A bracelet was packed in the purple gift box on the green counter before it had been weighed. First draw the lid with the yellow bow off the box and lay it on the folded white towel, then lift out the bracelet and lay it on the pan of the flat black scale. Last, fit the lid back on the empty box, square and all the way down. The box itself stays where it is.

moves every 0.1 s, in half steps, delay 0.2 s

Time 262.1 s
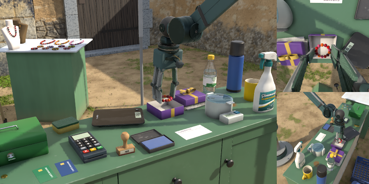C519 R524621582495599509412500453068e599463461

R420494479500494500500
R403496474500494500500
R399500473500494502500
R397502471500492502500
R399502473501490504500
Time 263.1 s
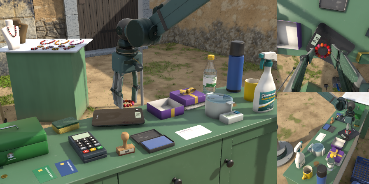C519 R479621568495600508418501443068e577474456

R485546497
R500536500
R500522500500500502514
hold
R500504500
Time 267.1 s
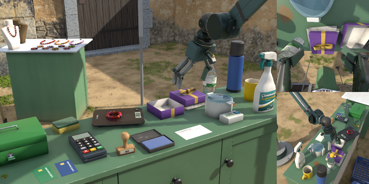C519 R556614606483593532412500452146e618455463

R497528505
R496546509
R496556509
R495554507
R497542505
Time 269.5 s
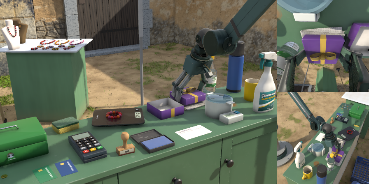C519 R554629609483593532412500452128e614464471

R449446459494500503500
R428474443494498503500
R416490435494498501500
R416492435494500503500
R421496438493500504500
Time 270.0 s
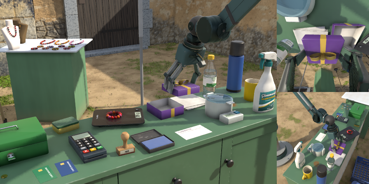C519 R542617599481594527412497452128e612457463

R432500444
R457514466
R483524487
R498520498
hold
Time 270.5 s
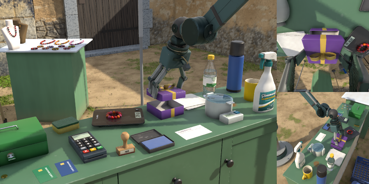C519 R525618585481595525412495453128e604455456

R502500500498500500500
hold
hold
R500510500
R502522500
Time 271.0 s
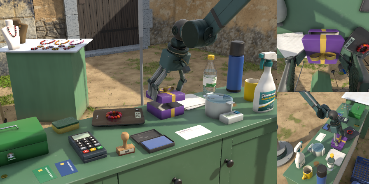C519 R525620584480595523412493452128e604456458

R502524500
R500518498
R496512493
R496506489
R498500488
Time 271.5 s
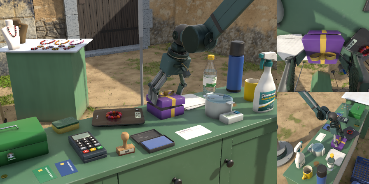C519 R525625584480595523412493452128e603458459

R498500488
R498502490504500497500
R496506493507500496500
R496508493507500496500
R496508493507500496500
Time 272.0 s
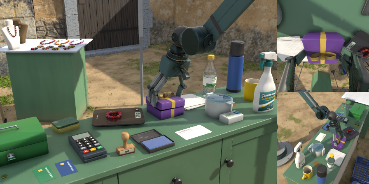C519 R524626581481595525412495452128e602458458

R499510496507500496500
R500514498506500499500
R500518502
R501520506
R504518507
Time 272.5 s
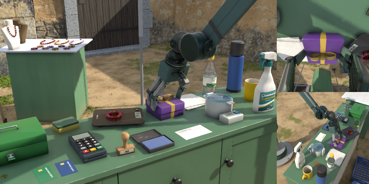C519 R524629580483593532412500452128e600457456

R503514506
R500508502
R500504502
hold
hold
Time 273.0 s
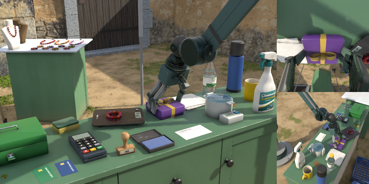C519 R524633581483593532412500452128e599460459

hold
R500502500500500500529
hold
hold
hold
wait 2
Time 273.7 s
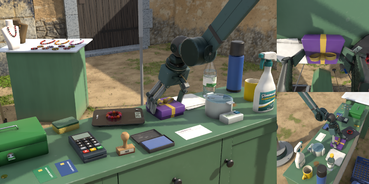C519 R524633581483593532412500452149e599460459

R500494500
R500480500
R502458498500498498500
R503434493498498498500
R510422480
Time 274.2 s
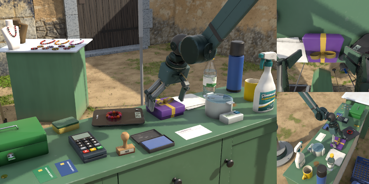C519 R524630581483593532412500452158e600459458

R521420463498498500500
R529424451498498498500
R532436447498498498500
R527452452
R520468466
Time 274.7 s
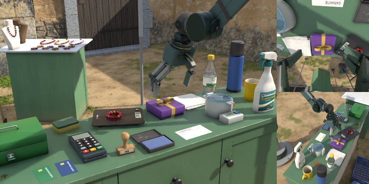C519 R530609573484594529413500450158e607446446

R511484482
hold
hold
hold
hold
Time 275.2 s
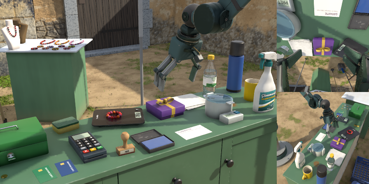C519 R534603566483594529413500450158e613439438

hold
hold
hold
hold
hold
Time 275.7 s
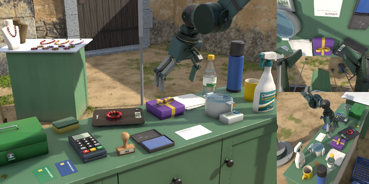C519 R534603567484594529413500450158e613439438

hold
hold
hold
hold
hold
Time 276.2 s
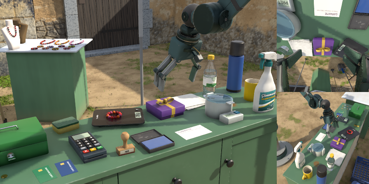C519 R533603567484594529413500450158e613439438

done
